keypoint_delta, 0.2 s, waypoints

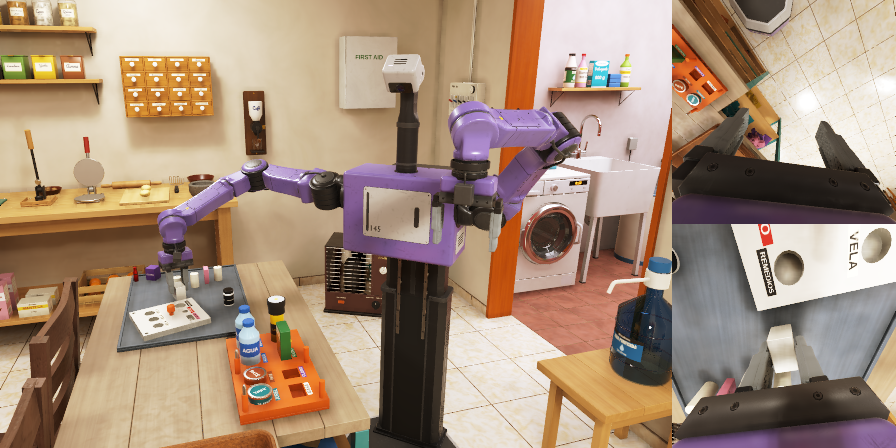R -499 650 1484, 0 100 0, -84 0 -54, 34. L 242 303 912, 0 100 0, 90 0 -44, 94. Base. Camera 1534, 0 29 96, 100 0 0

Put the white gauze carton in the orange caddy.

R500500500496500497504500502 L500500500 B500500500
